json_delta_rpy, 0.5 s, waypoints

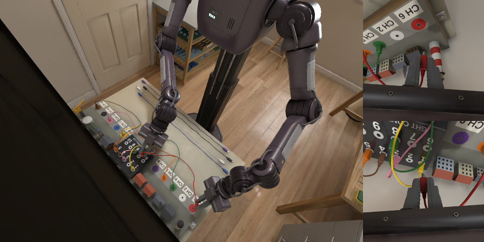R 599 75 956, 64 4 -77, -29 94 -19, 11. L 575 379 943, 56 -19 -81, 52 84 16, 11. Base. Camera 738 342 1661, -45 -32 -84, -70 71 10

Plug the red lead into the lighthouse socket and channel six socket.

{"right": {"position": {"x": 3.6, "y": -3.9, "z": -31.7}, "rotation": {"roll": 10.5, "pitch": 4.0, "yaw": 0.8}, "grip": 0.00}, "left": {"position": {"x": 2.9, "y": 1.1, "z": -45.6}, "rotation": {"roll": -9.3, "pitch": 2.2, "yaw": 0.5}, "grip": 0.00}, "base": {"forward": -0.2, "left": -0.1, "turn_left": 0.0}}
